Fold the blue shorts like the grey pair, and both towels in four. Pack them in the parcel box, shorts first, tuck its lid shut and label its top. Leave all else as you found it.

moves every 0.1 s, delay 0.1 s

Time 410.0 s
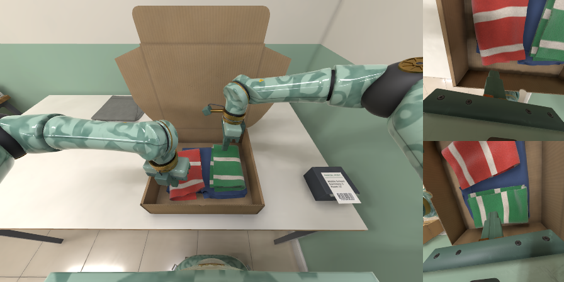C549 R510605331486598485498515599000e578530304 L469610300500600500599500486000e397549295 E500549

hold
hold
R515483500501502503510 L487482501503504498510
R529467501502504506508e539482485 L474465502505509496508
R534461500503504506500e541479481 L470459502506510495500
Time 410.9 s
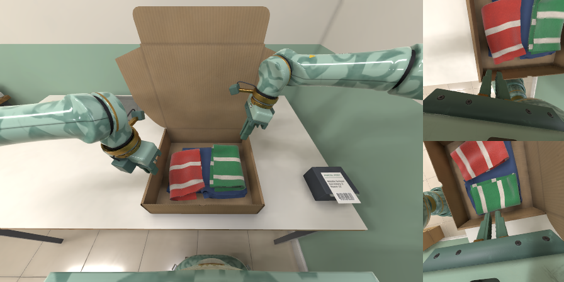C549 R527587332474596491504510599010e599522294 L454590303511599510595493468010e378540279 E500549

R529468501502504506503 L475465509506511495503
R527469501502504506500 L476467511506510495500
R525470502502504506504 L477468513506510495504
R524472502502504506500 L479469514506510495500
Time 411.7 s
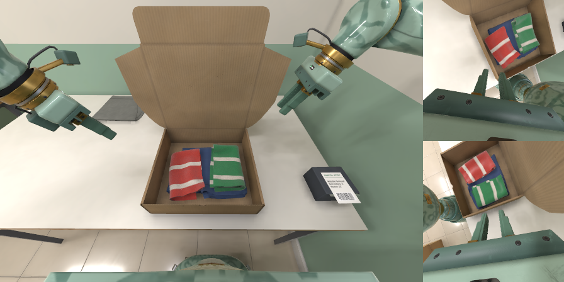C549 R550560334456590503515505599024e619518275 L434562313531592523578489438024e365535256 E500549

R517478502503504506503 L484476518507510495503
R516479503502504506500 L486478518506511495500
R515480503502505506504 L488479519506511495503
R513482503502504506500 L490481520507510495500
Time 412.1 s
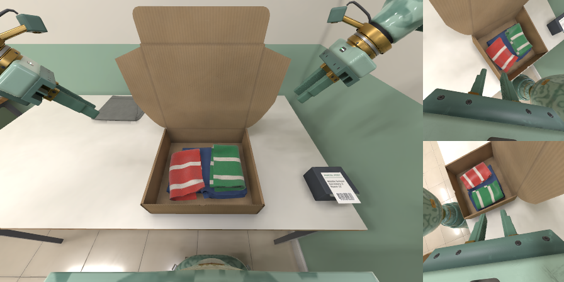C549 R557550335448585509521502598031e623519269 L427551321542587525566490425031e364534255 E500549

R511483503503504506503 L491482520507510495504
R509484503503504506500 L492483519507510495500
R508486503502504506504 L493484520507510494503
R507487503502504506500 L494487521507510495500
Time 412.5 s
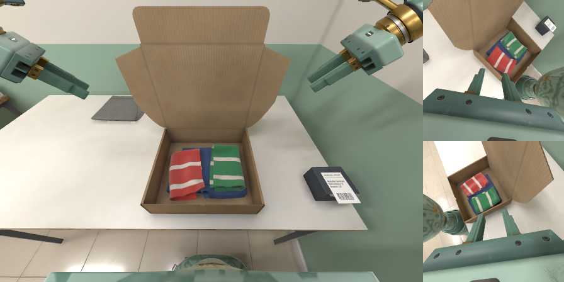C549 R562544336442580515527501596038e626520265 L423544329552581526554492416038e366534259 E500549

R505488504503504506503 L496488522507510495504
R503490504503504506500 L499489522506510495500
R501491504502504506500 L500491522506509495500
R500493510e498496501 L500492525504505497500
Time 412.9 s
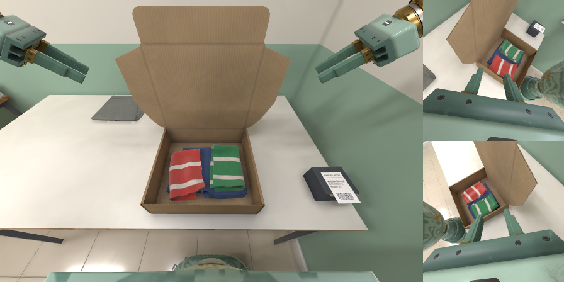C549 R565538338435573523533500594045e628522263 L421538339564573524537498407045e369535267 E500549

R500494519501501501500 L499494529
R500494531 L499495535
R499496540 L500495539
R499497545 L500496542
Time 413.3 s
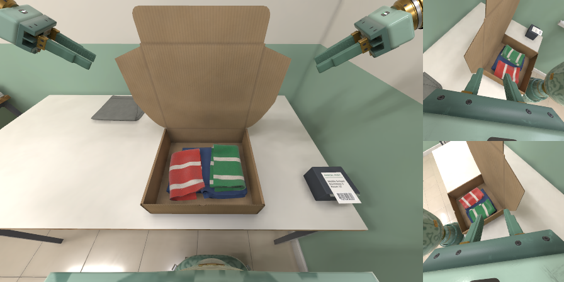C549 R565535346434570525535500594045e624519268 L420534352567571523532500405045e377533278 E500549

R499498544 L499497540
R499499527 L500498524
R500499509
L499498499
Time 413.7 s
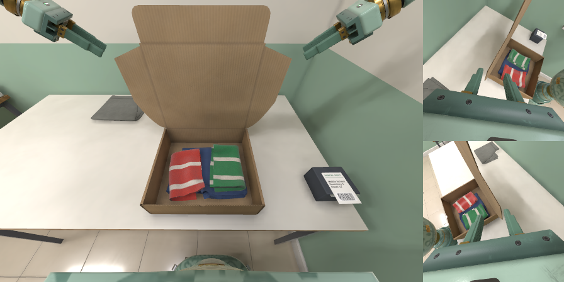C549 R564534363433570524535500594045e613516280 L420534367567570522532499405045e391527290 E500549

hold
hold
hold
R500500499
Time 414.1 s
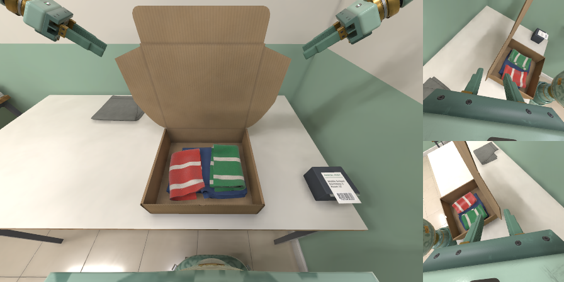C549 R564534364434570525535500594045e613516281 L420533367567571523533500406045e391527291 E500549

L500499498
L500499498
hold
hold
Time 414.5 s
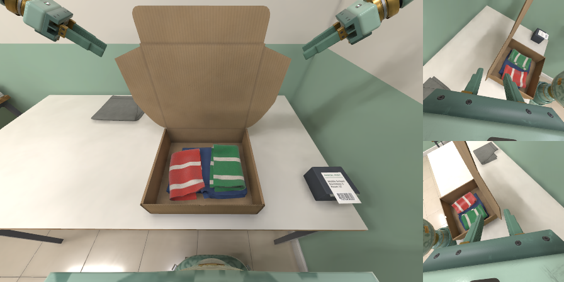C549 R564534363434570525535500594045e613516281 L420533367567571523533500406045e391527290 E500549

R500499499
hold
R495504502 L505504501
R487513508 L513513506
R482519511 L518519508
R482520510 L518519507
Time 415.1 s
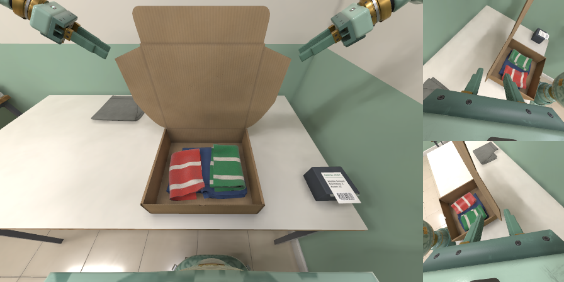C549 R562536365434570525535500594045e612517283 L423536368567571523533500406045e391529291 E500549

R484516506 L516516504501500500500
R487513504 L513513501
R489510502 L510510500
R492506501 L507507501
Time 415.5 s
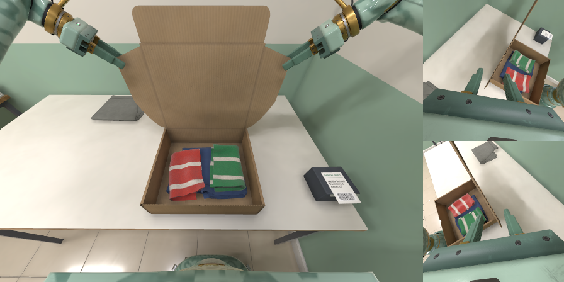C549 R555544369434570525535500594045e609520286 L430544371567571524533500406045e391534292 E500549

R495503499500500499481 L505503499500500500481
R497501496 L503501495
R499499492500500500468 L501500492500500500474
R499499489 L500499490
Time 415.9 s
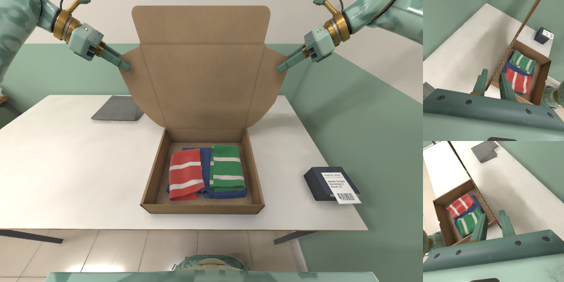C549 R552546368434571525536500593026e609521286 L432546370566571524533500406026e391536291 E500549

R499499490500503501500 L500499489500497500500
R498499490500507500500 L502499489500493500500
R496498489501510500500e513495485 L503499489500489500500
R494498490501512500500 L505499490500488500500
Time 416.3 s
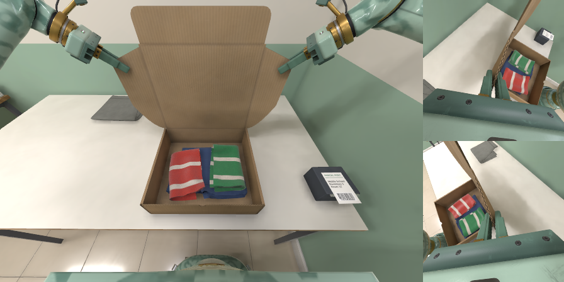C549 R552546365434571527538500592009e613521282 L432546366566571525536500407008e386538287 E500549

R494498491500512501500 L506499490500488500500
R495499492500512501500 L505499492500488499500
R495498494501512500500 L505499494500489499500
R495498494501512500500 L505499494501489500500
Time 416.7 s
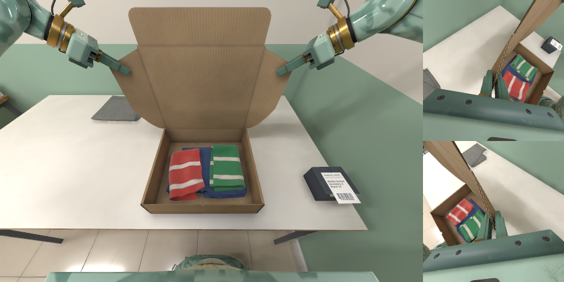C549 R550547361441571539555500584009e618520277 L434546362560571537553500415008e379539281 E500549

R495498495500512500500 L505500494501488500500
R495498495500512500500 L505500495500488500500e494495493
R494497495501512500500 L505499495500488500500
R495497496501512500500 L505499495500488500500
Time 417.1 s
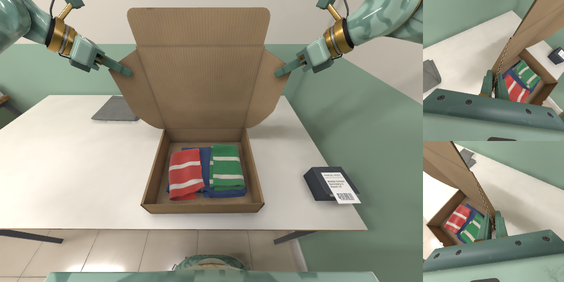C549 R548547359449571548569500573009e619518274 L436546360553571547567500426007e376539277 E500549

R495497496501512500500 L506499495500489500500
R494497496501512500500 L506499495500489500500
R494498496501512500500 L506500495500488500500
R494498496500512500500 L506499495500488500500
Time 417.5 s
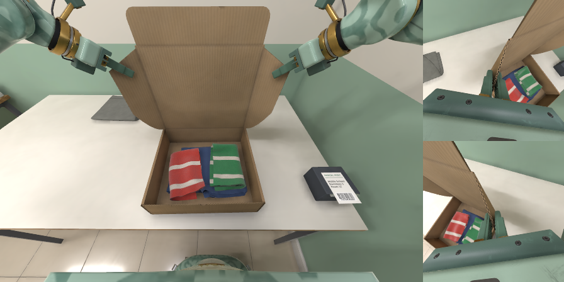C549 R546547357458571557580500560009e619515273 L438546359544571556579500438007e375537275 E500549

R494498496500512500500e494489502 L506499495500488500500
R494498497501512500500e493487502 L507499496500489500500
R494498497501512500500 L507499496500489500500
R494498497500512500500 L507499497500488500500
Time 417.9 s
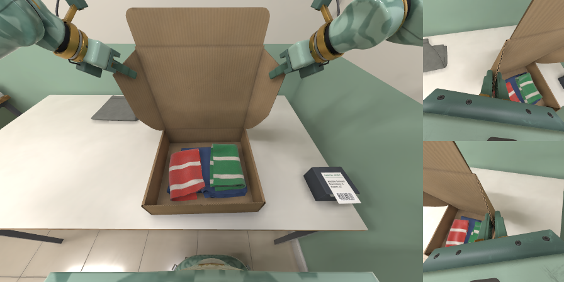C549 R544547356468570563589500545008e617511274 L440546357533570563588500453007e375536275 E500549

R494498497500512500500 L507499497500488500500
R494499498500512500500 L507499497500489500500
R493499498500512500500 L508499497500489500500
R493499498500512500500 L508499498500489500500
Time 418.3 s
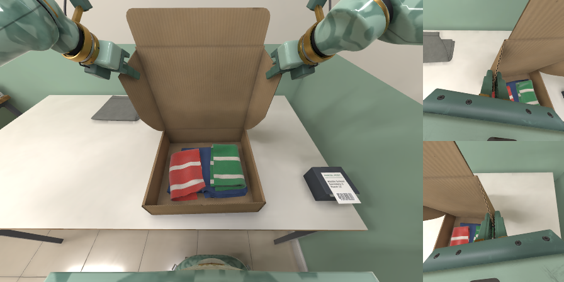C549 R541547355480570568596500528008e613508276 L442546356522570568595500469007e377533278 E500549

R493499499500512500500 L508499498500489500500
R494499499500512499500 L508499498500489500500
R494499499501512499500 L509499498500489500500
R493499499501512500500 L509499499500489500500
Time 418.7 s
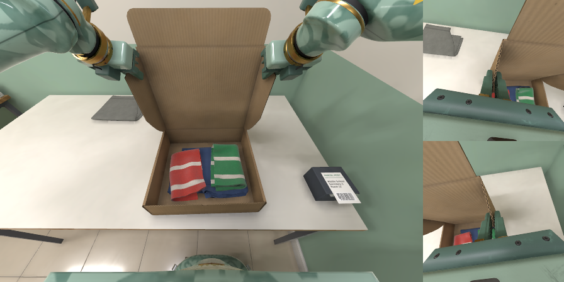C549 R539547354492571570599500511008e606503280 L445546356509570570599500487007e381530282 E500549

R494499500500511500500 L508499499500489500500
R494499500500510500500 L508499499500490500500
R494499500500510500500 L507499499500490500500
R494499500500510500500 L507499500500490500500
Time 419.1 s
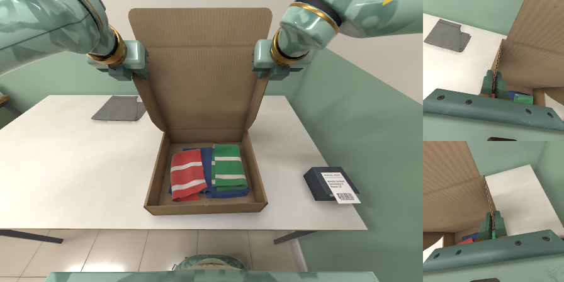C549 R536547354504570571600500495008e599499283 L447546355497570571600500503007e386526286 E500549

R494499501500510500500e479489505 L507499500500491500500
R494499501500510500500e479490505 L508499500500491500500
R494499501500510500500 L508499500500491500500
R494499501500509500500 L508499500500491500500
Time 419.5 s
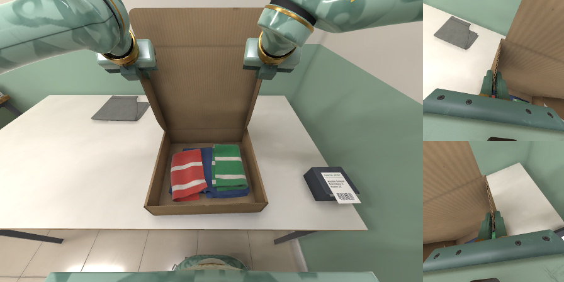C549 R534547354515571569598500479008e591495286 L450546356487570570598500519008e392522290 E500549

R494499501501509500500 L508499500500491500500
R493498501501509500500 L508499501500490499500
R493498502500509500500 L508499501500490499500
R493499502500510500500 L508499501500491500500
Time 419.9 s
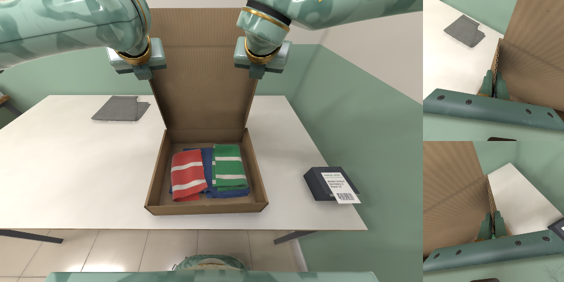C549 R532547355525571566593500465008e583494288 L452546356476570567594500534008e398518293 E500549

R495499501500507500500 L507498501500494500500
R497499500500503500500 L504498500500497500500
hold
hold
